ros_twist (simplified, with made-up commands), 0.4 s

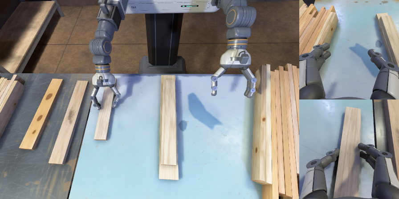R 654 -257 19, 68 0 -73, 12 -99 11, 44, tips 0 -31 145, 12 29 146, -12 32 146. L 653 230 138, 73 0 -68, -9 -99 -10, 95, tips 0 57 146, 12 -55 147, -12 -55 146. Camera 961 -24 637, -48 -6 -87, -4 100 -5

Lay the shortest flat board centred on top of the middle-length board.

right_twist: {linear: {x: 0.000, y: 0.000, z: 0.013}, angular: {x: 0.02, y: 0.02, z: 0.00}}
right_gripper: {position: 0.028}
right_thumb: {thumb_x: 0.000, thumb_y: 0.016, thumb_z: -0.003}
right_index: {index_x: 0.000, index_y: -0.014, index_z: -0.002}
right_middle: {middle_x: 0.000, middle_y: -0.014, middle_z: -0.002}
left_twist: {linear: {x: 0.000, y: 0.000, z: 0.000}, angular: {x: 0.00, y: 0.00, z: 0.00}}
left_gripper: {position: 0.096}
left_thumb: {thumb_x: 0.000, thumb_y: 0.000, thumb_z: 0.000}
left_index: {index_x: 0.000, index_y: 0.000, index_z: 0.000}
left_middle: {middle_x: 0.000, middle_y: 0.000, middle_z: 0.000}
